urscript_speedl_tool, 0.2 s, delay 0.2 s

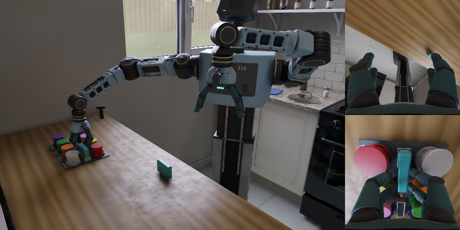R -437 589 1143, -1 100 -1, -76 -2 -65, 17, tips 19 -14 131, 19 19 131, -19 17 131, -19 -16 131. L 144 270 770, 0 100 0, -93 0 36, 112, tips 19 66 131, 19 -66 131, -19 -66 131, -19 66 131. Base. Camera 648, 0 35 94, 100 0 0

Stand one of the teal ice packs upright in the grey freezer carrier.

speedl(in_tool([0.001, 0.001, -0.081, 0.00, 0.00, 0.00]), a=5) # right
rq_move(182) # right
set_thumb([0.000, -0.029, 0.001]) # right
set_index([0.000, 0.022, 0.000]) # right
set_middle([0.000, 0.020, 0.002]) # right
set_ring([0.000, -0.020, 0.001]) # right
speedl(in_tool([0.000, 0.000, 0.000, 0.00, 0.00, 0.00]), a=5) # left
rq_move(0) # left
set_thumb([0.000, 0.000, 0.000]) # left
set_index([0.000, 0.000, 0.000]) # left
set_middle([0.000, 0.000, 0.000]) # left
set_ring([0.000, 0.000, 0.000]) # left
set_base([0.000, 0.000, 0.00])
